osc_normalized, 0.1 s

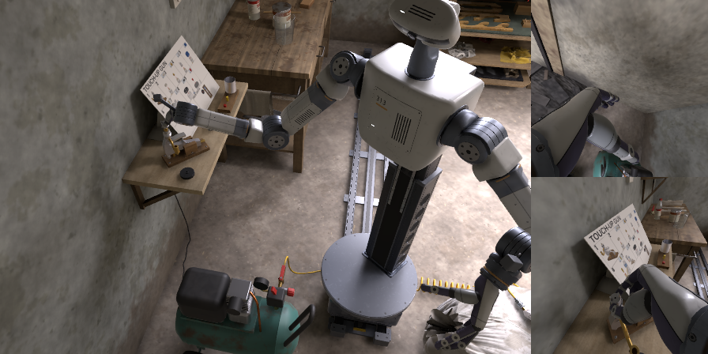R 514 -710 195, 42 -48 -77, -76 -65 0, 8, tips 15 30 124, 15 62 125, 7 45 63, -10 43 56, -22 42 51. L 492 411 352, 61 -64 -47, -45 -76 46, 96, tips 15 12 123, 21 -106 124, 4 -106 125, -13 -107 122, -28 -104 102. Base. Camera 984 483 1215, -42 -53 -74, -76 65 -3

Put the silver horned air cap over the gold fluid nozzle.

[0.000, 0.004, -0.002, 0.001, -0.001, -0.041, 1.00, 0.000, 0.000, 0.000, 0.000, 0.000, 0.000, 0.000, 0.000, 0.000, 0.000, 0.000, 0.000, 0.000, 0.000, 0.000, 0.000, 0.000, 0.000, 0.000, 0.000, 0.000, -1.00, 0.000, 0.000, 0.000, 0.000, 0.000, 0.000, 0.000, 0.000, 0.000, 0.000, 0.000, 0.000, 0.000, 0.000, 0.000, 0.000, 0.000, 0.000]
